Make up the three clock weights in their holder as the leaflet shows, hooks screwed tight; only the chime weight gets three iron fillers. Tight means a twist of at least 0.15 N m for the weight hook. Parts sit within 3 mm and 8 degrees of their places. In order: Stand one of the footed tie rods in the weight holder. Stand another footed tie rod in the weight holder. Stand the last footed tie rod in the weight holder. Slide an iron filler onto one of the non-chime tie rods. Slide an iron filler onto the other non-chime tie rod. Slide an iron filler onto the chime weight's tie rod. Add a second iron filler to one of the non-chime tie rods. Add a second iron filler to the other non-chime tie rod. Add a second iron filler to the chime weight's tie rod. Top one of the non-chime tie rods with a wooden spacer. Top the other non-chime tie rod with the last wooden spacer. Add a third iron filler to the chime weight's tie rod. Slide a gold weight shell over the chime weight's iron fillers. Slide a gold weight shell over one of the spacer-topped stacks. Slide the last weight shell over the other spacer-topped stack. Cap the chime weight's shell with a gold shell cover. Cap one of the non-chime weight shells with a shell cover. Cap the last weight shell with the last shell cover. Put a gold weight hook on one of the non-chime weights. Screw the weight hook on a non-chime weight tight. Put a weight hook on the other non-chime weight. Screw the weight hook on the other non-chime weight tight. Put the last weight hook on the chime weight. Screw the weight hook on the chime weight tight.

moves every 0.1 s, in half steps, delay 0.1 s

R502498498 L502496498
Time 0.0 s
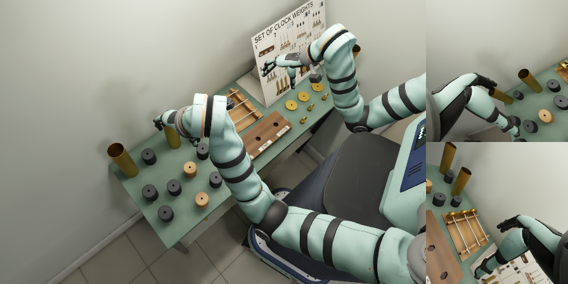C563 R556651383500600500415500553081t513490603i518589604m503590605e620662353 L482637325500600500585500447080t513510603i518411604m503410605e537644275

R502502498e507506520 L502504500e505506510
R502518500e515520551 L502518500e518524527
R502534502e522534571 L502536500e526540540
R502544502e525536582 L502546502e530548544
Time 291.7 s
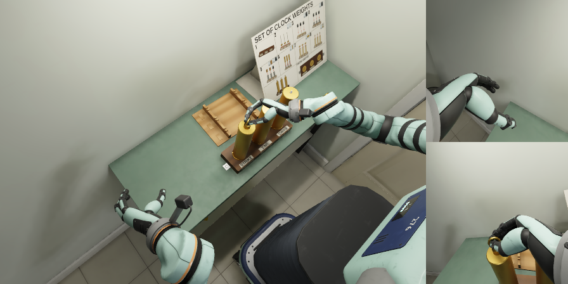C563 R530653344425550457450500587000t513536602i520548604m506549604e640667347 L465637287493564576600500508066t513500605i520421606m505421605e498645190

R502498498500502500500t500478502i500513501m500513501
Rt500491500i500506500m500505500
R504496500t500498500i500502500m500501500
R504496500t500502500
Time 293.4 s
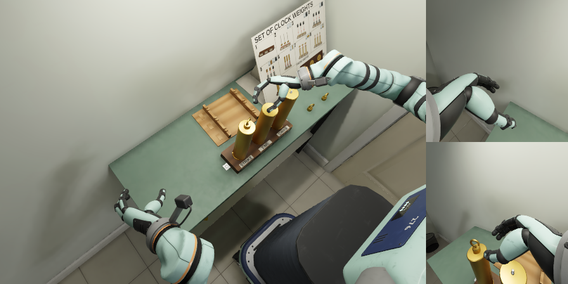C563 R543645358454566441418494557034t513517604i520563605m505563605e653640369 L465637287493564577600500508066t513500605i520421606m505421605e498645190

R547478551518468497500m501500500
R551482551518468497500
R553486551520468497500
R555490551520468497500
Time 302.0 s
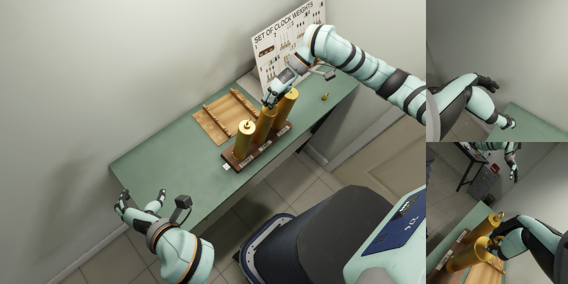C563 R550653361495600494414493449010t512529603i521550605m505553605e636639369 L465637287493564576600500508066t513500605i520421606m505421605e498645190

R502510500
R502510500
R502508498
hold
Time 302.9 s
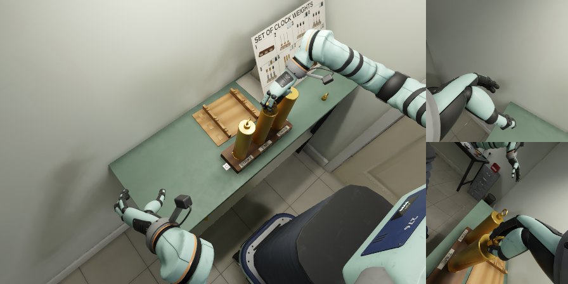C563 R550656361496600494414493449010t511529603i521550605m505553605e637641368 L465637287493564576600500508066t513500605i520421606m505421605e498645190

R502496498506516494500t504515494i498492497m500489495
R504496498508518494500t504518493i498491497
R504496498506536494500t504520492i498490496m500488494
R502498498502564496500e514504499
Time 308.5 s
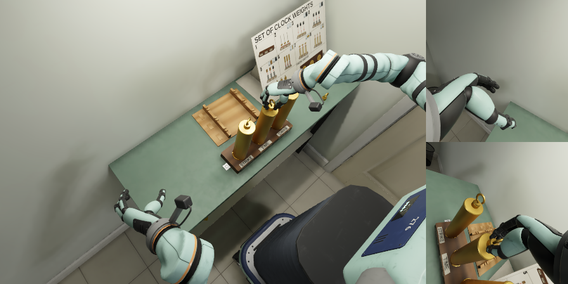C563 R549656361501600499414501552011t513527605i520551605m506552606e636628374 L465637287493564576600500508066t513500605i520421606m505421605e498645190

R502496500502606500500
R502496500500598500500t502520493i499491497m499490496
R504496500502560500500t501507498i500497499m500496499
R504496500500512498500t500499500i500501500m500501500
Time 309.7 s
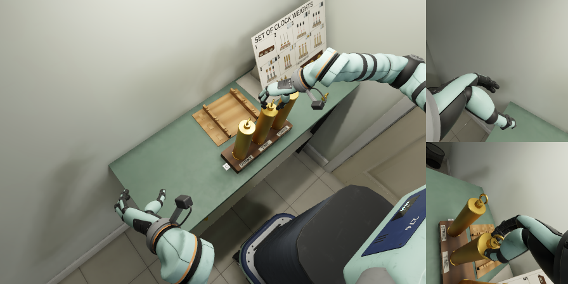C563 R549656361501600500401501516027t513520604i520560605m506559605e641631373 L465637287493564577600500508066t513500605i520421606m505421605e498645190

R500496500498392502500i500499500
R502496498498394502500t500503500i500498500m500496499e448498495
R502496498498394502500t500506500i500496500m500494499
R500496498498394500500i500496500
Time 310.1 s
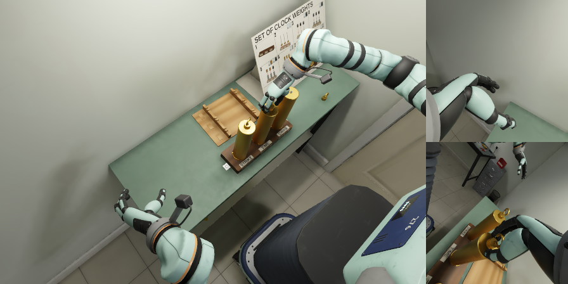C563 R549656361500600500421501438027t513519605i520559605m506559606e635631373 L465637287493564576600500508066t513500605i520421606m505421605e498645190

R500496498500392500500t500505500i500496500m500495500
R500496498500400500500t500504500i500496500m500496500
R500496498500440500500t500504500i500496500m500498500
R502496498500480500500t500499500i500496500m500501500
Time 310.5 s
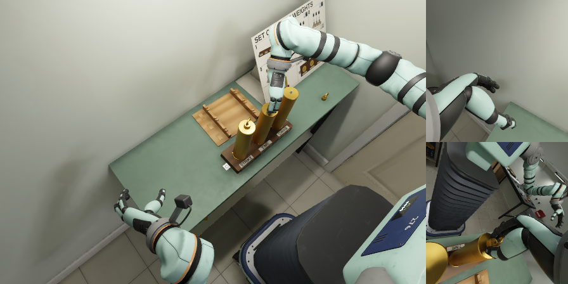C563 R549656361499600500490500401016t513525605i520554605m506553605e618624371 L465637287493564576600500508066t513500605i520421606m505421605e498645190

Rt500506498i500498499m499498499
Rt501515495i499495498m499493497
Rt501519494i499494498m499491497
Ri499494498
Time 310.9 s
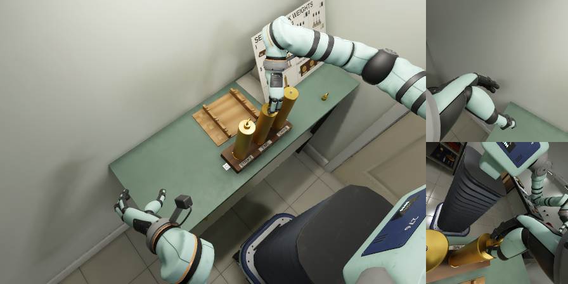C563 R549656361500600499498499400012t513527604i520552605m505552605e616623370 L465637287493564576600500508066t513500605i520421606m505421605e498645190

R502496498502524498500t501517494i499493498m500492497
R504496496502566498500t501517494
R504496498500596500500t502518493m500492496e574542510
R504496500500604502500t502520492i498492497m500490496
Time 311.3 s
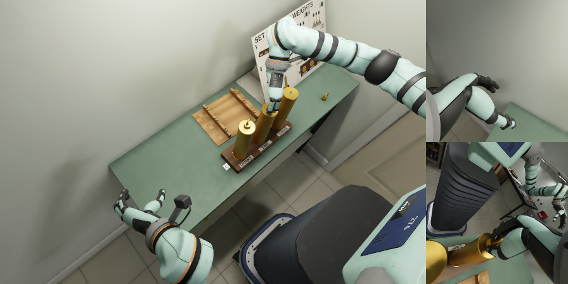C563 R549656361501600501465501406011t513527604i520552605m505551605e626628372 L465637287493564577600500508066t513500605i520421606m505421605e498645190

R504496500500604502500t503522491i498491497m500489495
R502496498500606502500
R502496498500606502500e552506503
R502496498500604502500t502522490i498490496
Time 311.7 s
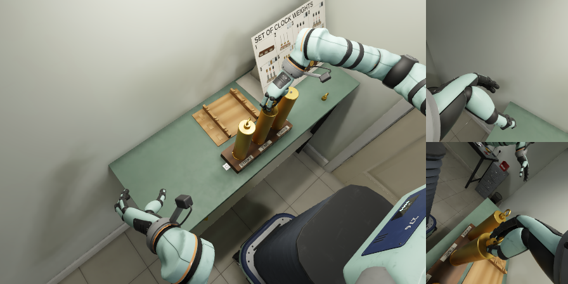C563 R549656361501600501412501452011t513528604i520552605m506552605e638631373 L465637287493564576600500508066t513500605i520421606m505421605e498645190

R502496498500604500500e510492505
R502496498500606500500
R502496498500606502500
R502496498500606500500
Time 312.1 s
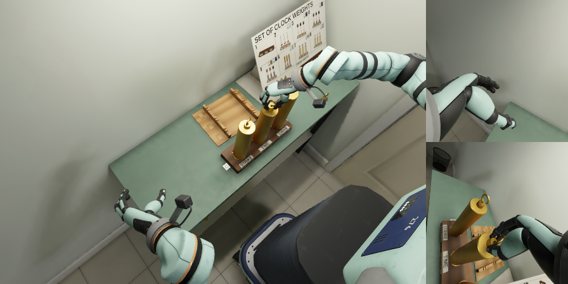C563 R549656361501600500408501539011t513528604i521551605m506552605e639628374 L465637287493564576600500508066t513500605i520421606m505421605e498645190

R502496498500606500500
R500496498500604500500
R500494500502580500500t501512497i498495499m499494498
R502494500502538498500t501500500i500501500m500499500
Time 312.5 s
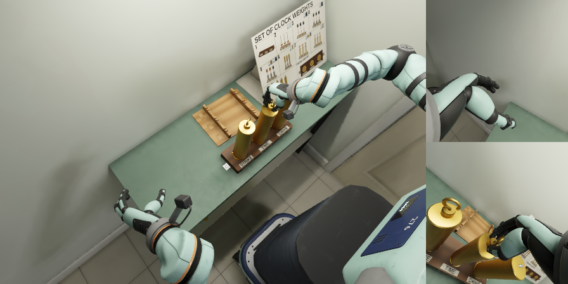C563 R549656361499600499462500593011t512528604i521551604m506552605e623619374 L465637287493564576600500508066t513500605i520421606m505421605e498645190

R502494500500484498500t501499500m500501500
R504496500500432498500t501499500i500502500m501502500
R506498500500404500500t500499500i500502500m500502500
R504498500500396502500t500498500i500503500m500502500e574550496
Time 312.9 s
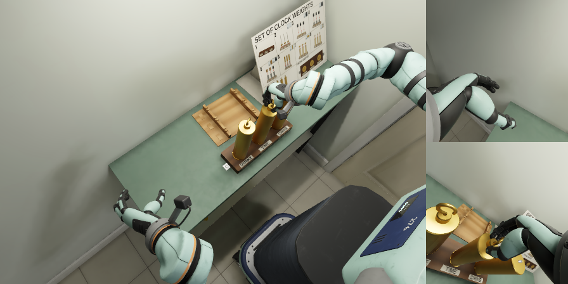C563 R549656361501600499441501580016t513525604i521553605m506554606e632626374 L465637287493564577600500508066t513500605i520421606m505421605e498645190

R502498500500396502500t499494499i500505500m500505499
R502498500500396502500t500495500m500505500
R502498500500396500500m500503500e524514497
R502498502498396500500
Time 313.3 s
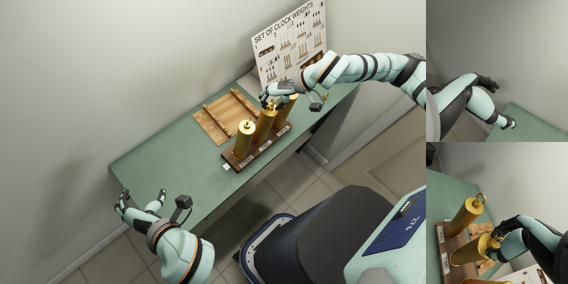C563 R549656361501600501401501513025t513520604i521558605m506559605e642631373 L465637287493564577600500508066t513500605i520421606m505421605e498645190

R502498500498394500500
R502496498498394502500i499501500e454502495
R500496498498396500500t500505500i499496500m500495500
R500498498498396500500
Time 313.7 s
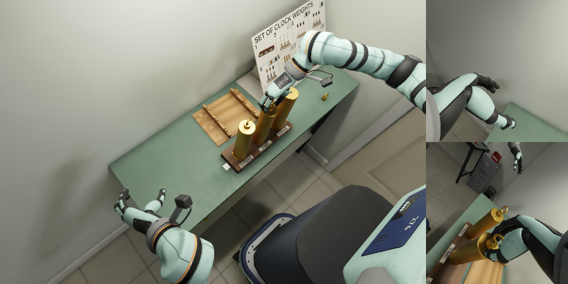C563 R549656361500600501416500445027t513519604i520559605m506559605e637631373 L465637287493564576600500508066t513500605i520421606m505421605e498645190

R502496496500394500500t500505500m500495500
R502496496500394498500t500504500i500497500m500495500
R502496498500418498500t500504500i500497501m500495500
R502496500502462500500t500499500i500497501m499500500
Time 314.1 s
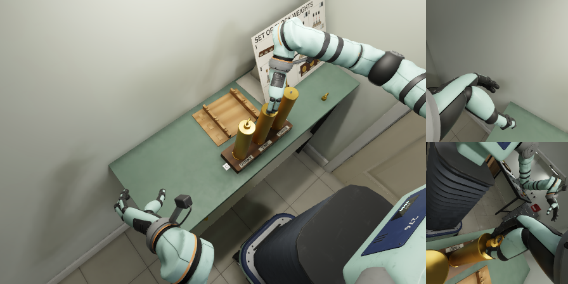C563 R549656361499600499489499401016t513525605i520554605m506553606e617623371 L465637287493564576600500508066t513500605i520421606m505421605e498645190

Ri500495500
Rm500501499
R504496500500500498500t500510497i499495498m500494498
Rt501516495i499493497m500491497
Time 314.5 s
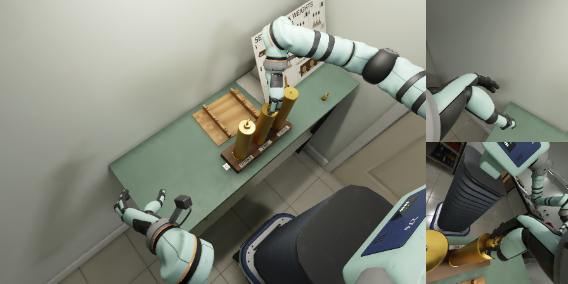C563 R549656361499600500498500400016t513523605i520551606m505553605e617623370 L465637287493564577600500508066t513500605i520421606m505421605e498645190

Rt500512497i499495498m500493498
R502496498500524500500t500514496i499492497m500492497
R502496498500568500500t501516495i498491497m499491496
R504496498500596500500e574540510
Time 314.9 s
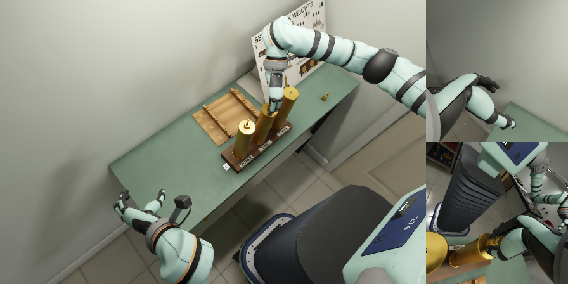C563 R549656361501600500483500401012t513526604i520550605m506552605e622625372 L465637287493564577600500508066t513500605i520421606m505421605e498645190

R504496500500604502500t502518494m499490496
R502496500500604502500t502520493i499491497m500489496
R502496500500604502500t502522491i498490496m500488495
R502496500500604502500t502523491i498489496m499487494e552504505
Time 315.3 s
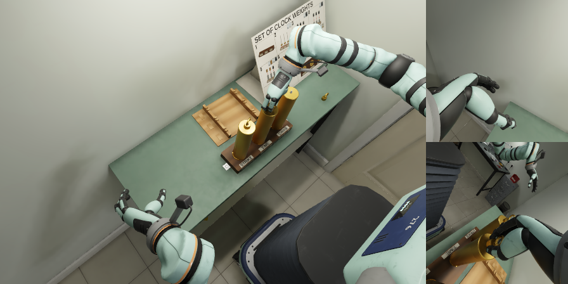C563 R549656361501600500418501443011t513527604i520550605m506552606e638630373 L465637287493564577600500508066t513500605i520421606m505421605e498645190

R502496500500604502500
R502496500500604500500e510492503
R504496498500604500500
R502498498500606502500
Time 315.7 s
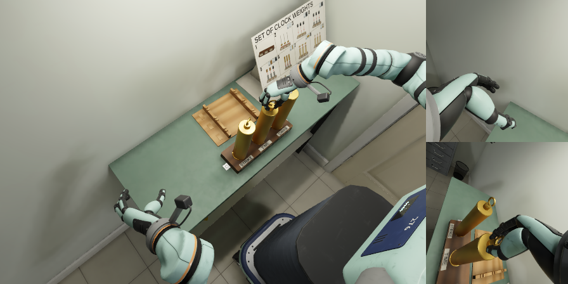C563 R549656361501600500400501509011t513527604i520550605m505551605e642629374 L465637287493564577600500508066t513500605i520421606m505421605e498645190

R502496498500606502500
R502496500500606500500
R502496500500604500500
R502496500502580500500t501512496i499495498m500494497
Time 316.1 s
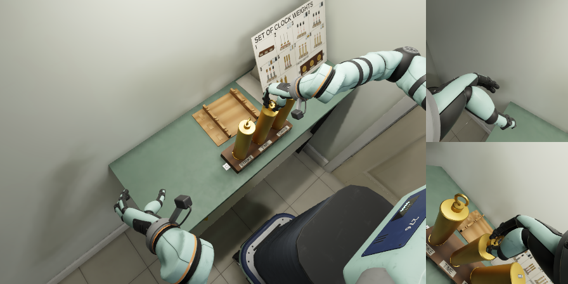C563 R549656361500600499439500579011t513527604i520550605m505551605e631624374 L465637287493564576600500508066t513500605i520421606m505421605e498645190

R504496500502536498500t500501500i500501500m500500501
R506496500500484498500t500499500m500501500
R506496500498434500500t500499500i500501500m500502500
R506498500498406500500t500499500i500502500
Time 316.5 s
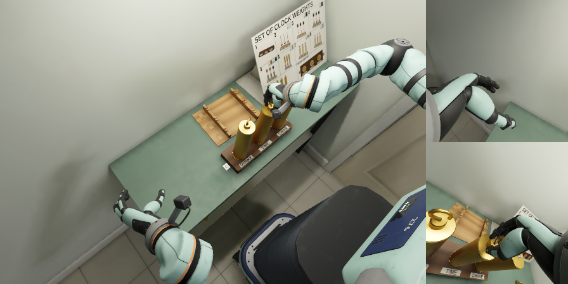C563 R549656361500600501463500593014t513525605i520551605m505552606e624619374 L465637287493564577600500508066t513500605i520421606m505421605e498645190

R504498500500396500500t500498500i500502500m500503500
R502498498500394502500t500494500i500506500m500506500e562534498
R502498500500394502500t499495500i499506500
R502498500500394502500i500504500
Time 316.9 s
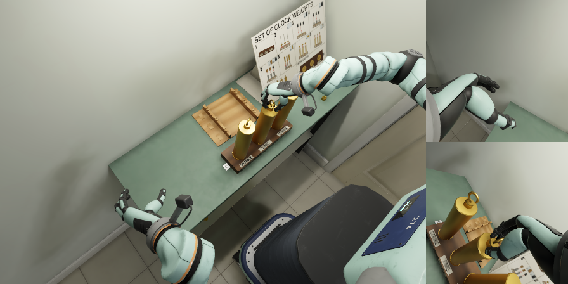C563 R549656361501600500406501533023t513521605i520557606m505557606e641629374 L465637287493564576600500508066t513500605i520421606m505421605e498645190

R500496500498394502500m501501500e500510496
R500496500498394502500
R502496500498394502500
R502496500498396500500t500506500i500494500m500494500e438496494
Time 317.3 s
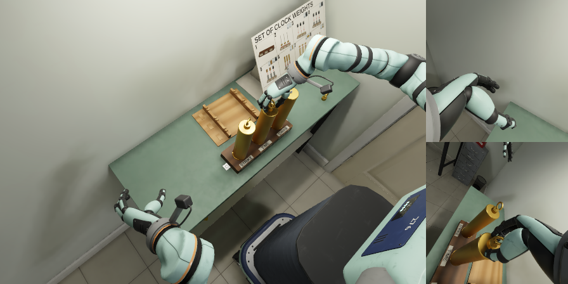C563 R549656361501600501407501463027t513519605i520559606m505559606e640630373 L465637287493564576600500508066t513500605i520421606m505421605e498645190

R500496498498396500500
R500496496498396500500t500506500i500494500m500494500
R500494498500396500500t500505500i500494500m500494500
R500494498500420500500t500501500i500494500m500494500
